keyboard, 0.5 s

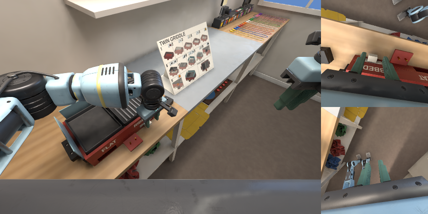R 327 255 221, 0 100 1, 100 0 0, 21. L -37 468 311, -5 100 4, -70 0 -71, 44. Base. Head 0 50. Camera 547, 0 77 64, 100 0 0

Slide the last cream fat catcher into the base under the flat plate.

B -59 33 -0.1
